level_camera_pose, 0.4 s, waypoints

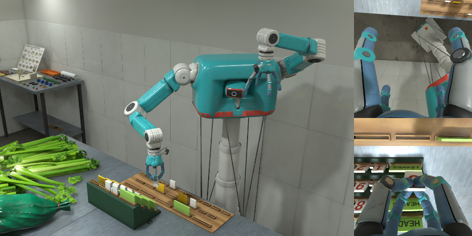R -97 897 1539, 2 100 -4, 9 -4 -100, 4, tips 0 -9 121, 10 0 121, 0 9 122, -9 0 121. L 365 442 1504, 0 100 0, -99 0 -14, 126, tips 0 73 123, 73 0 123, 0 -73 123, -73 0 123. Base. Camera 1063, 0 36 93, 100 -1 0
R476724635502600496509496400004t500500500i500500500m500500500r500500500 L591611626500600500401500486126t500500500i500500500m500500500r500500500 B500500500

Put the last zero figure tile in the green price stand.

R435715636502600494509494401000t500525481i463501464m500462460r536500464
